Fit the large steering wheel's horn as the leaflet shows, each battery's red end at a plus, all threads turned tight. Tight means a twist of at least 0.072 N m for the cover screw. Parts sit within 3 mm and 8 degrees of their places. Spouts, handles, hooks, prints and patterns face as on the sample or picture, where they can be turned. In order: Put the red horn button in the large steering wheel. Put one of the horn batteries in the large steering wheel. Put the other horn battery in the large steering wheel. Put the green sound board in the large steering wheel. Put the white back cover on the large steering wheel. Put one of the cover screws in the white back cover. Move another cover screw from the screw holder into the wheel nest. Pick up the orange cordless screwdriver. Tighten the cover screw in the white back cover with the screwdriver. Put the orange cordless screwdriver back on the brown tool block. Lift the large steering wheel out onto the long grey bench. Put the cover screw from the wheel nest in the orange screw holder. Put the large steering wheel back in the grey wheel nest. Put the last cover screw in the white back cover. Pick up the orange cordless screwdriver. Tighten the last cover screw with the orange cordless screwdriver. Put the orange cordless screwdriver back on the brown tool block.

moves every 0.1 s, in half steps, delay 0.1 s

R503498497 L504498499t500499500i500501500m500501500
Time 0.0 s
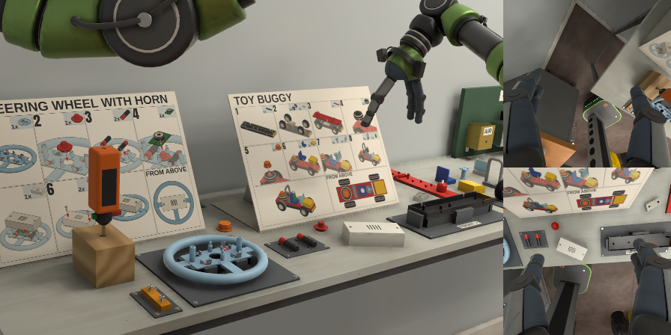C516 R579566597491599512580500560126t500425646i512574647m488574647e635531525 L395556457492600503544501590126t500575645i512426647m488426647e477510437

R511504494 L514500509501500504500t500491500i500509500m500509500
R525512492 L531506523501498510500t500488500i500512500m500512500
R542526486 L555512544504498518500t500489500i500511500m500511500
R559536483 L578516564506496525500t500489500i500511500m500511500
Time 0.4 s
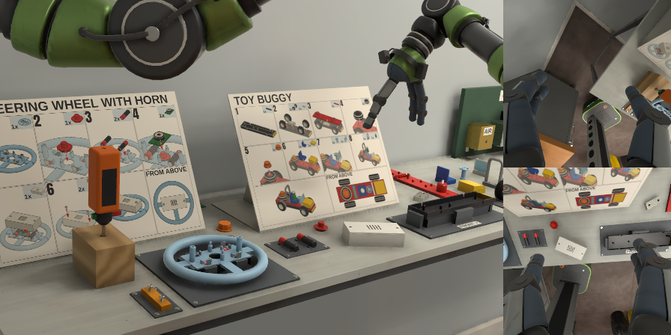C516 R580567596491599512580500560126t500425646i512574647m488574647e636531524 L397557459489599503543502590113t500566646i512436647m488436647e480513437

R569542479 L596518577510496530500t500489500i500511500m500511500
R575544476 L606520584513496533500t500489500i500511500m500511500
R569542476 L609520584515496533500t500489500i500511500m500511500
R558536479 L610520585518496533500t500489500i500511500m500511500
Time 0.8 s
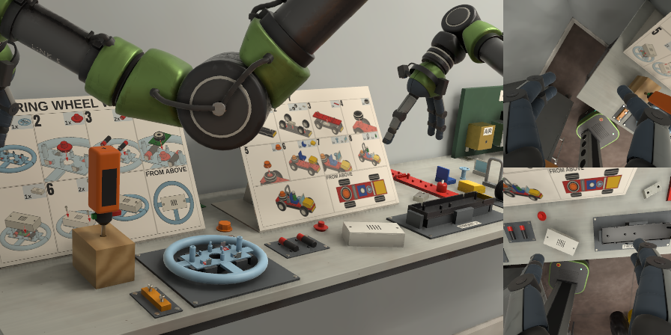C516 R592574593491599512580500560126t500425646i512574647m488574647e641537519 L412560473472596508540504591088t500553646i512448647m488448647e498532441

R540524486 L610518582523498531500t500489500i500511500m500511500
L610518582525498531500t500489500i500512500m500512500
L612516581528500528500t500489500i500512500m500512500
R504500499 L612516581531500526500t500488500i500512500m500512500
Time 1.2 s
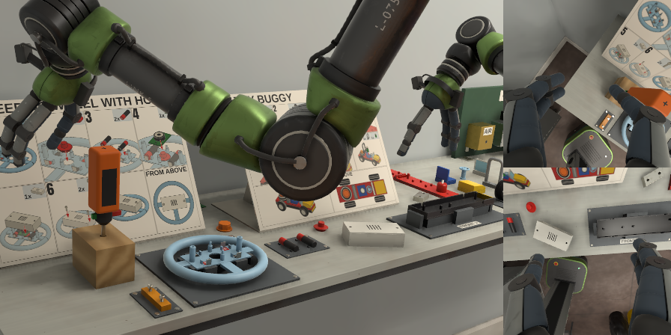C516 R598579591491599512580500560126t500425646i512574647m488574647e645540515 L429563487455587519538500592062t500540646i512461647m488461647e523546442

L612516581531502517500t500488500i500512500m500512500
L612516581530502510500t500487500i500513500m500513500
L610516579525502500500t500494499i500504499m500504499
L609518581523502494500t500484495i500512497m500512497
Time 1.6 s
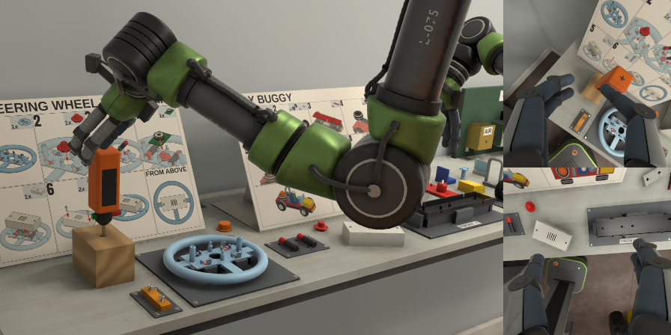C516 R598579591491599512580500560126t500425646i512574647m488574647e645540514 L448566502447578533539488591034t500526646i512475647m488475647e545552438

L607518579520504489500t500496499i500503499m500503499
L607520582520504486500t500487496i500511498m500511498
L606520581518504484500t500504502i500498501m500498501
L606524581518504482500i500498501m500498501
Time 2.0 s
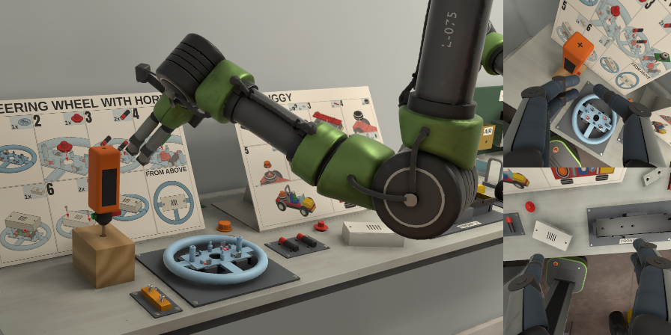C516 R598579591491599512580500560126t500425646i512574647m488574647e645540515 L466569516452577542539475589016t500516643i512483645m488483645e556553434

L606524581517504483500
L606528581516506482500i500498501m500498501
L604530582516506482500
L602532582514504480500
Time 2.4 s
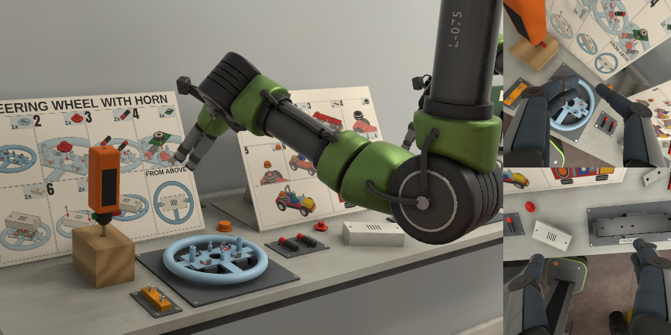C516 R598579591491599512580500560126t500425646i512574647m488574647e645540515 L482573528460577549538465586025t500521645i512479646m488479646e561553430

L602534582510504479500
L600534584504502476500
L599536585494502475500
L597538586483502472500
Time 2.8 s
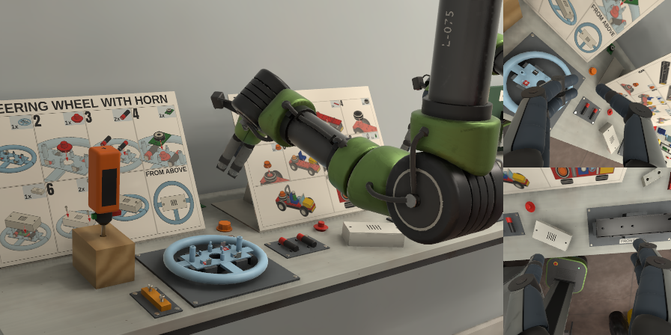C516 R598579591491599512580500560126t500425646i512574647m488574647e645540515 L501580545472579555534455583026t500522645i512479647m488479647e561553429

L596538588475500472500
L595540589468498473500
L595542589462498476500
L595544589459498479500
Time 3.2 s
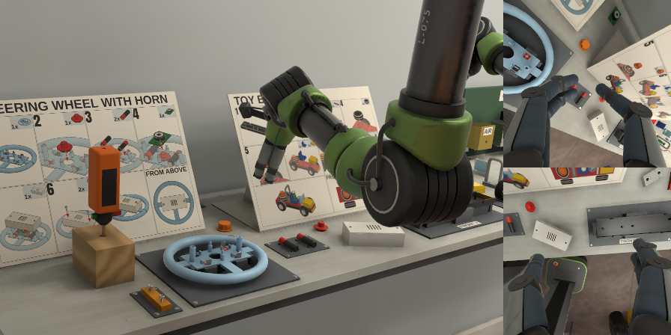C516 R598579591491599512580500560126t500425646i512574647m488574647e645540515 L517587560485590542527463589026t500522645i512479647m488479647e554553439

L592546589458496480500
L592548589458494483500
L587550588456494487500
L585554585459496490500
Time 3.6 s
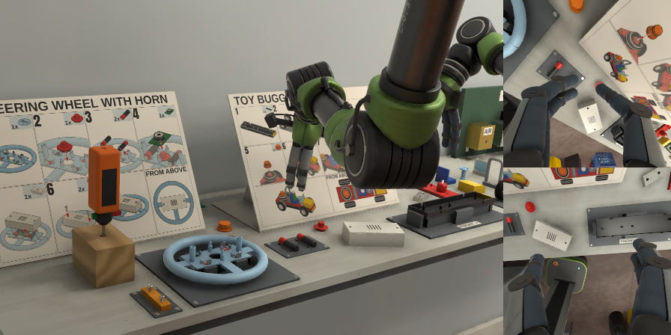C516 R598579591491599512580500560126t500425646i512574647m488574647e645540514 L533596574495598518522484596026t500522645i512479647m488479647e550549460

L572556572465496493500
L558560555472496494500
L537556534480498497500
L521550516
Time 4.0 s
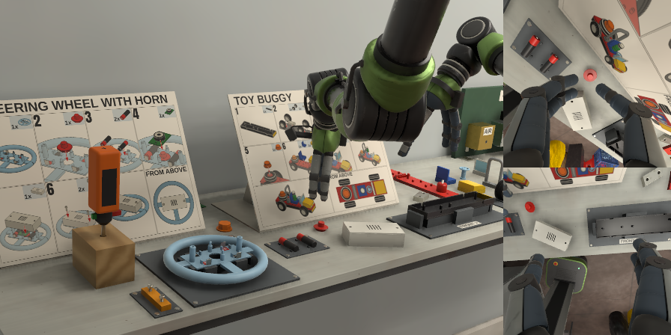C516 R598579591491599512580500560126t500425646i512574647m488574647e645540514 L545606586498600497519504598026t500522645i512479647m488479647e551539483

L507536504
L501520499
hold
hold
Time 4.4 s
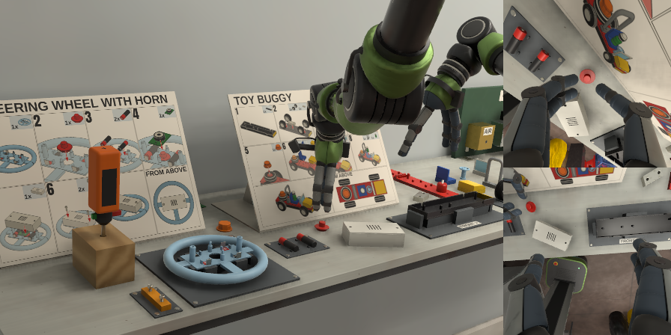C516 R598579591491599512580500560126t500425646i512574647m488574647e645540514 L546612588499600494519506598026t500522645i512479647m488479647e551534490

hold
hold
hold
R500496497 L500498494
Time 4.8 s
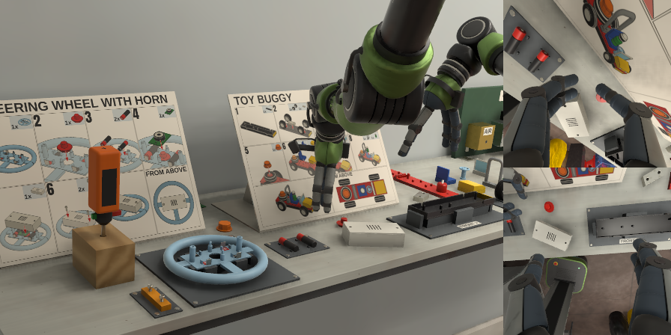C516 R598579591491599512580500560126t500425646i512574647m488574647e645540514 L546612588499600494519506598026t500522645i512479647m488479647e551534490

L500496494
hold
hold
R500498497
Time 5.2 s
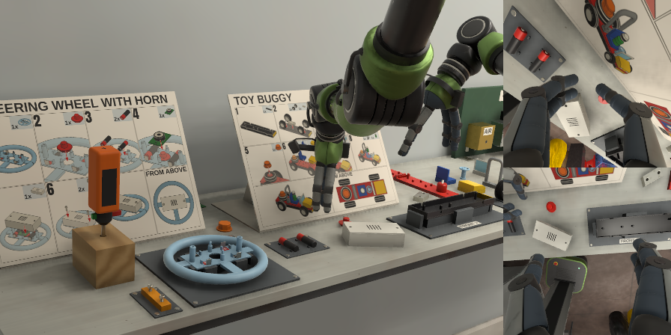C516 R598578591491599512580500560126t500425646i512574647m488574647e645540514 L546612587499600494520506598026t500522645i512479647m488479647e551535489

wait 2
L500484497
L501468496503500500500
L503456492511500500500
L504452487520502500500
L506458480531504500500
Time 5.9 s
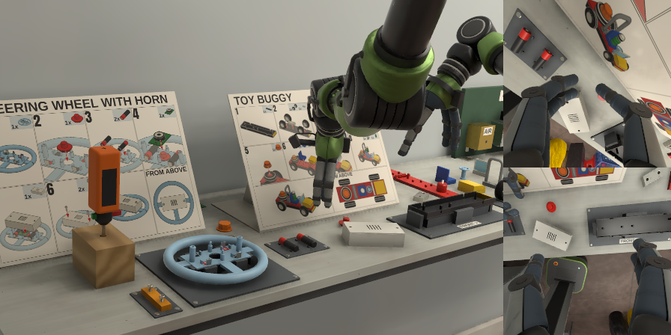C516 R598578591491599512580500560126t500425646i512574647m488574647e645540514 L546608587499600496520504598026t500522645i512479647m488479647e552536487

L509466475538506501500
L511472466542506503500
L514472458544508502500
L519468448540510503500
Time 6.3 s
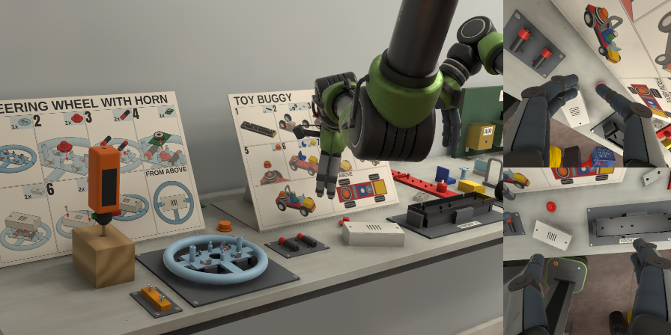C516 R598578591491599512580500560126t500425646i512574647m488574647e645540514 L548602584498599516522485596026t500522645i512479647m488479647e553545472

L521466442537512503500
L523468443530512504500
L518474451523512503500
L513484468514508503500
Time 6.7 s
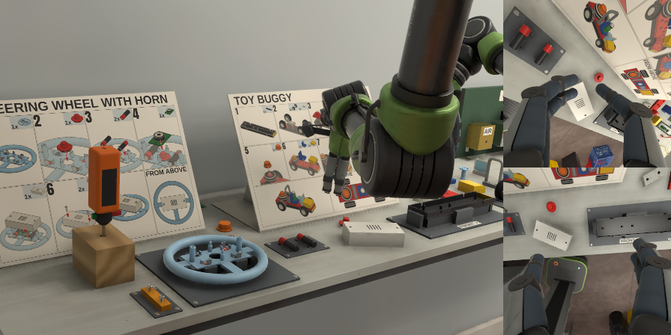C516 R598578591491599512580500560126t500425646i512574647m488574647e645540514 L551597576498593537529465589026t500522645i512479647m488479647e555551453

L506492483
hold
hold
hold
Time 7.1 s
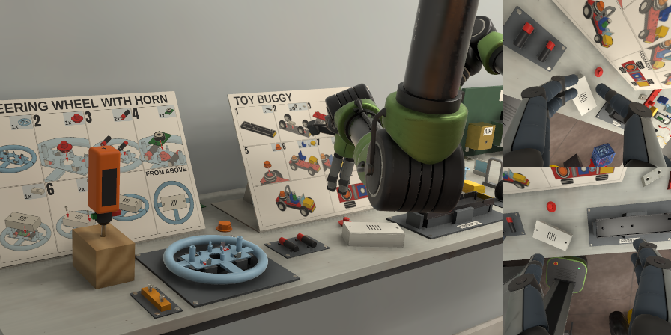C516 R598578591491599512580500560126t500425646i512574647m488574647e645540514 L552595572498590543532460586026t500522645i512479647m488479647e555552447

hold
hold
hold
B507497500
B518492500
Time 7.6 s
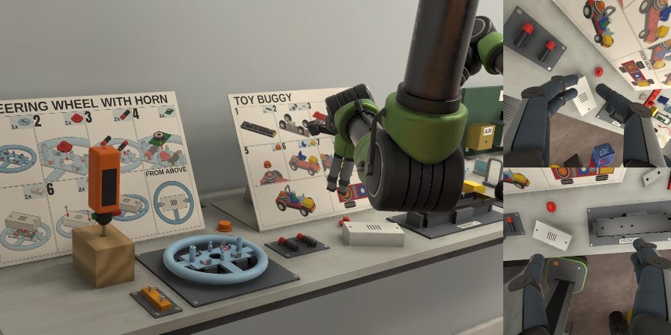C516 R598578591491599512580500560126t500425646i512574647m488574647e645540514 L552595572498591542532460586026t500522645i512479647m488479647e555552447

B531486500
B540482500
B547480500
B549479500
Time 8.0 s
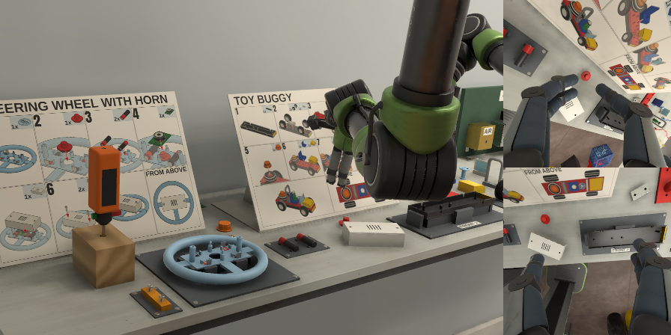C516 R599578605491599512580500560126t500425646i512574647m488574647e646540527 L553595587499590543532460586026t500522645i512479647m488479647e556552459

B546480500
B540482500
B531486500
R500494489 B519491500
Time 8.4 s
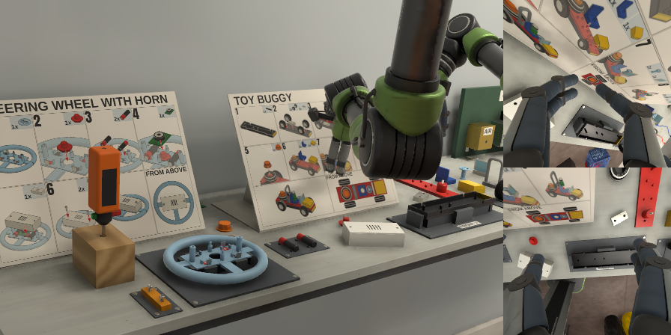C516 R601579627491599511580500560126t500425646i512574647m488574647e648540547 L555595608498591542532461586026t500522645i512479647m488479647e558552480

hold
hold
hold
hold
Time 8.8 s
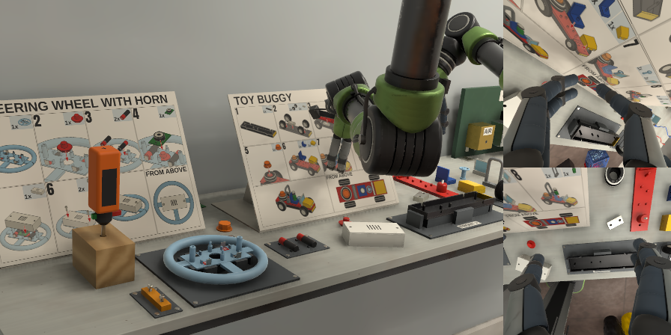C516 R602578629491599512580500560126t500425646i512574647m488574647e649541552 L556595610498591542532460586026t500522645i512479647m488479647e559552485

hold
hold
hold
hold
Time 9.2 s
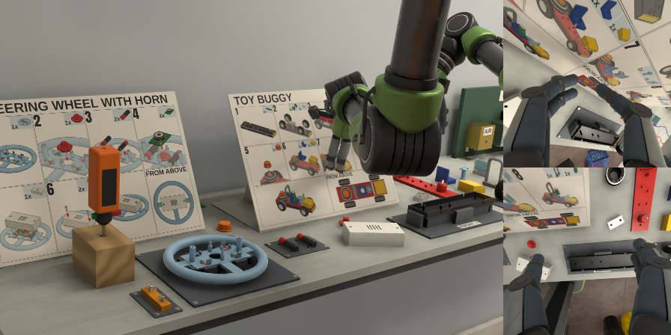C516 R601579629491599512580500560126t500425646i512574647m488574647e649540553 L556595611498591542532460586026t500522645i512479647m488479647e559552485

hold
hold
hold
hold
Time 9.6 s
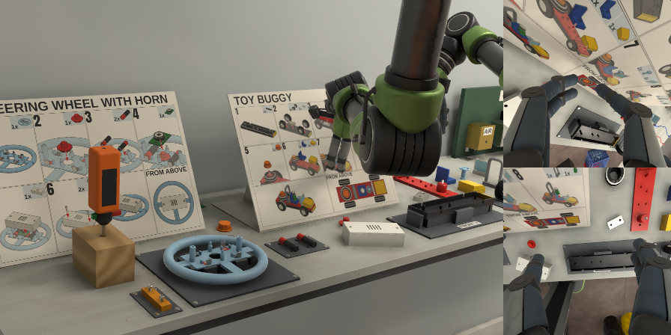C516 R601578629491599512580500560126t500425646i512574647m488574647e649540553 L556595610498591542532460586026t500522645i512479647m488479647e559552485

L506504489496502501500
L510510476490506501500
L516518462484508501500
L518522453480510503500
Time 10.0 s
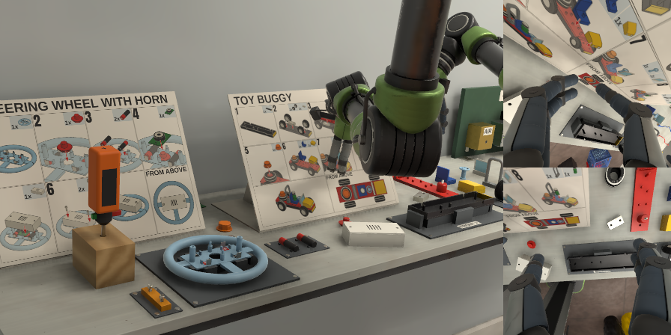C516 R601579629491599512580500560126t500425646i512574647m488574647e649540553 L557596609499592539534463587026t500522645i512479647m488479647e559552485

L520526452475512503500
L518526456472512503500
L514526466466510503500
L513522473460506503500
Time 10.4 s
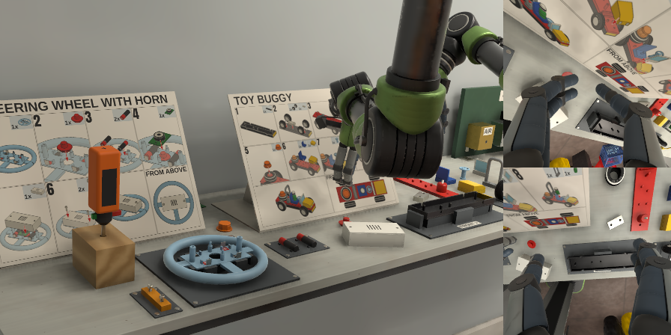C516 R601578629491599512580500560126t500425646i512574647m488574647e649540553 L560601601499597526540477589026t500522645i512479647m488479647e559552484

L511520480459504504500
L509522483460504503500
L506530486469504503500
L506536489476502501500
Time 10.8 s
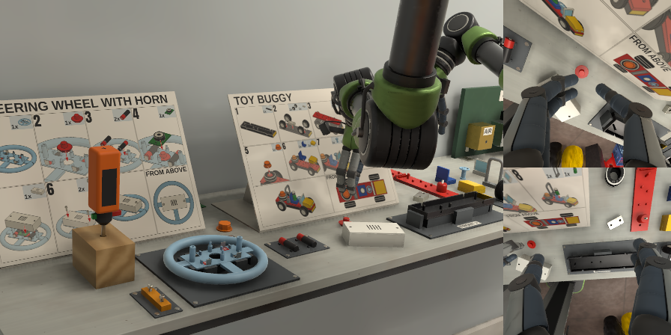C516 R601578629491599512580500560126t500425646i512574647m488574647e649540553 L561605597498600503543498590026t500522645i512479647m488479647e559551491

L503538492486502500500
L501536496
L500524497
hold
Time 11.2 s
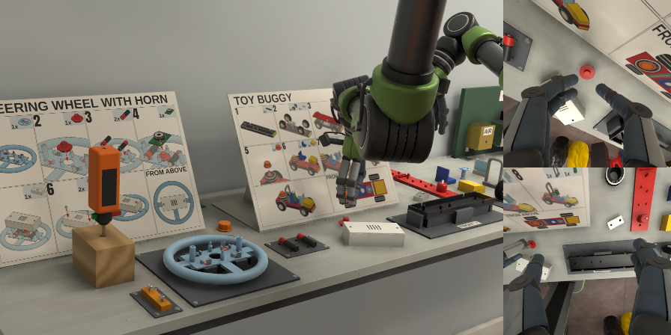C516 R601578629491599512580500560126t500425646i512574647m488574647e649540553 L562611596498600495544506590026t500522645i512479647m488479647e559550496

hold
hold
hold
L497508497499500501500
L494518497
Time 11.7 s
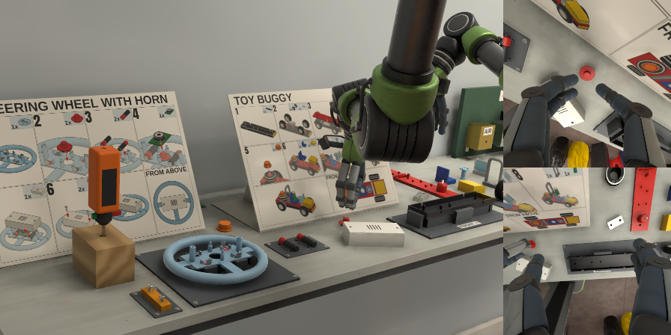C516 R601578629491599512580500560126t500425646i512574647m488574647e649540553 L562612596498600495544506590026t500522645i512479647m488479647e559550496

L493528499
L493534499
L494536497
L497534497
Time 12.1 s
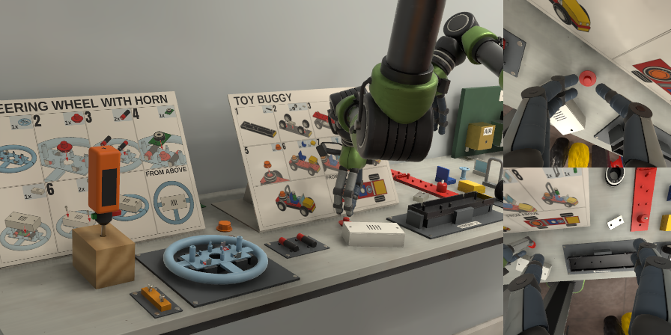C516 R601578629491599512580500560126t500425646i512574647m488574647e649540553 L561616596497600494544507590026t500522645i512479647m488479647e559550497

L500526497
L500520497
hold
hold
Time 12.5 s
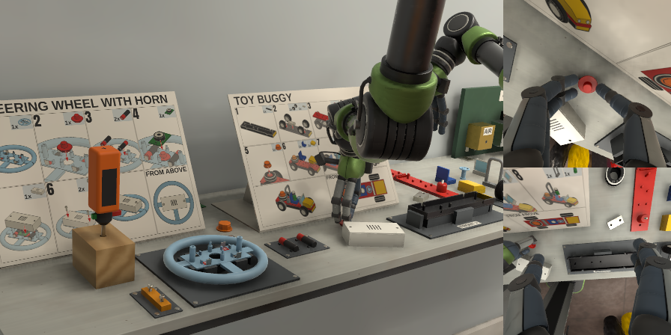C516 R601578629491599512580500560126t500425646i512574647m488574647e649540553 L560622595497600494544507590026t500522645i512479647m488479647e559549498

L500500500
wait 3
Lt500496500i500505500m500505500
hold
Lt500496500i500505500m500505500
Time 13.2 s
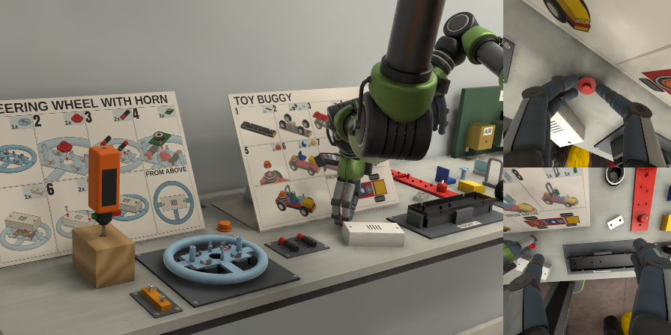C516 R601578629491599512580500560126t500425646i512574647m488574647e649540553 L560622596497600494544507590022t500520645i512481647m488481647e559549498

Lt500496500i500505500m500505500
Lt500501500i500505500m500501500
Lt500501500i500503500
Lt500497499i500502499m500503499
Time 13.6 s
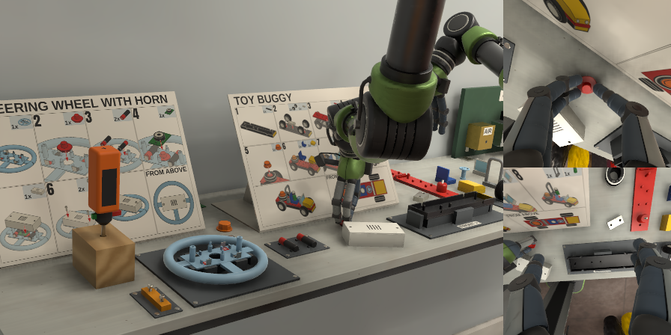C516 R601578629491599512580500560126t500425646i512574647m488574647e649540553 L560622596497600494544506590016t500518645i512485647m488484647e559549498

Lt500493498i500504498m500505498
Lt500496499i500502499m500503499
Lt500497499i500502499
Li500503499m500503499
Lt500496499m500504499
hold
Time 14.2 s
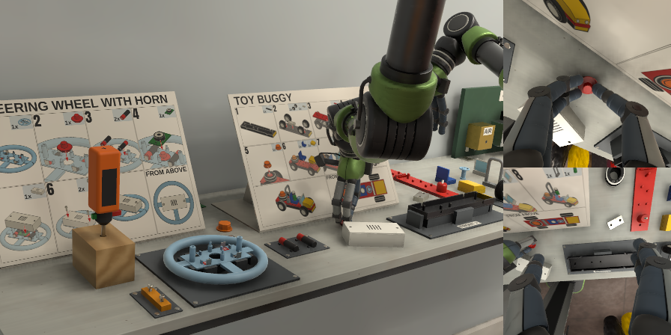C516 R601578629491599512580500560126t500425646i512574647m488574647e649540553 L560622596497600494544506590013t500516645i512486647m488485647e559549498

hold
L500484497t500495498i500504498m500504498
L500466497m500505498
L501440499t500494498i500505498
L500426497
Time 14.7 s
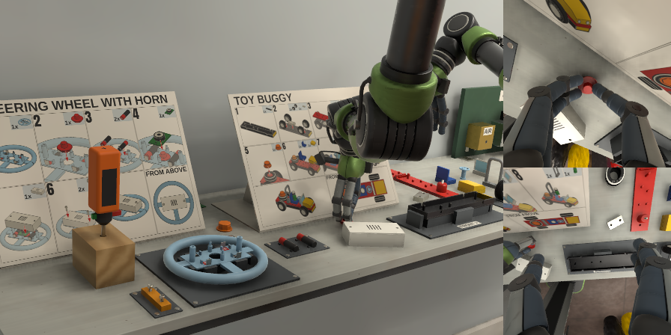C516 R601578629491599512580500560126t500425646i512574647m488574647e649540553 L560620596497600494544506590013t500516645i512486646m488485646e559550497

L496416493503500500500
L489416486506502500500
L473426470513504501500
L456438453521508501500m500506498
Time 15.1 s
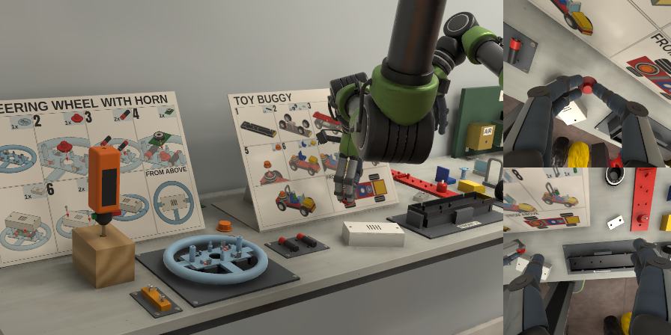C516 R601578629491599512580500560126t500425646i512574647m488574647e649540553 L560607595497600496544505590013t500516645i512486646m488485646e559550495

L437456433531512503500t500493498
L424466421537514506500
L414476411540516509500
L411480408540516511500
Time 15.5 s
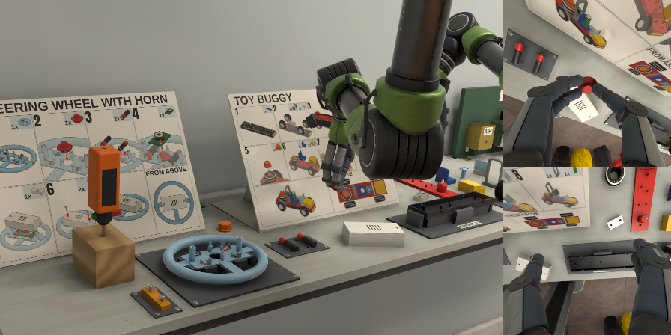C516 R601578629491599512580500560126t500425646i512574647m488574647e649540553 L551599586496599511549492587013t500516645i512486646m488485646e559553479

L408484405532516516500
L407488406525514517500
L407492406513514518500
L405496408501514518500
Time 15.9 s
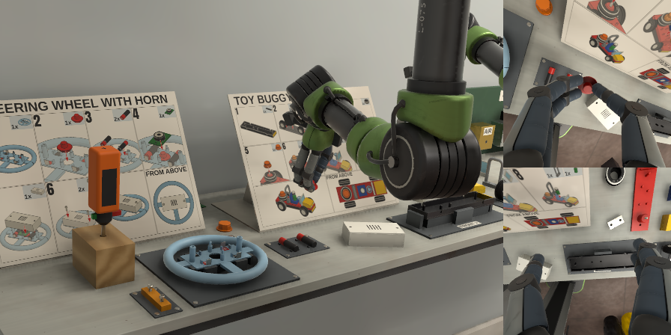C516 R601578629491599512580500560126t500425646i512574647m488574647e649540553 L535596571491594532558479579013t500516645i512486646m488485646e565552461

L405500408489514517500
L404506409479514513500
L404510409469514506500
L404514412462514501500
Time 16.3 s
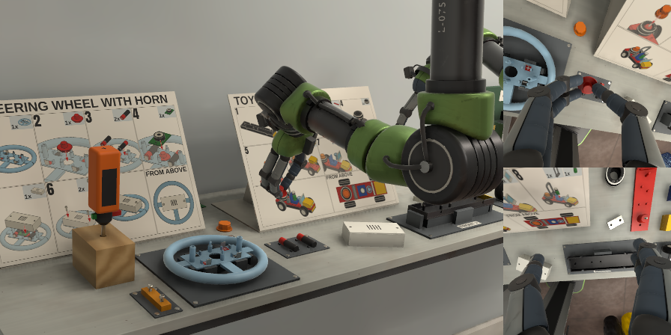C516 R601578629491599512580500560126t500425646i512574647m488574647e649540553 L521595558485594532565485574013t500516645i512486646m488485646e571551459

L404518412458514494500
L407522415458514491500
L415528423460512489500
L429534435468510487500
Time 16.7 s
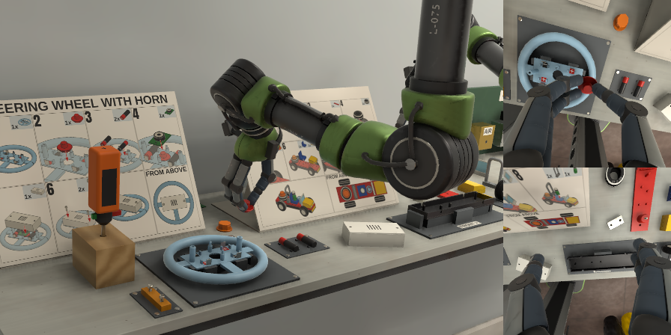C516 R601578629491599512580500560126t500425646i512574647m488574647e649540553 L503598541488599512572500569013t500516645i512486646m488485646e564553469

L448536453477508491500
L468532470486506494500
L484522484
L496510493
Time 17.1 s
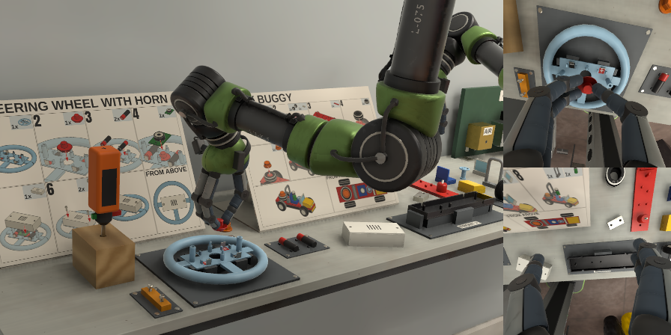C516 R601578629491599512580500560126t500425646i512574647m488574647e649540553 L493605532495600498576505565013t500516645i512486646m488485646e556553475

hold
hold
hold
hold
hold
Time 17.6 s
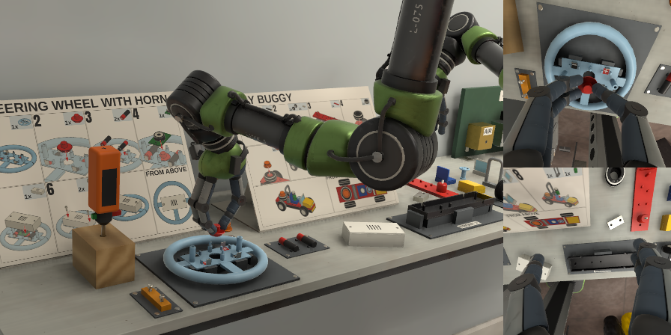C516 R601578629491599512580500560126t500425646i512574647m488574647e649540553 L492606531495600496576506564013t500516645i512486646m488485646e555553476

L503498500
hold
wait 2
L503510497
L506520494
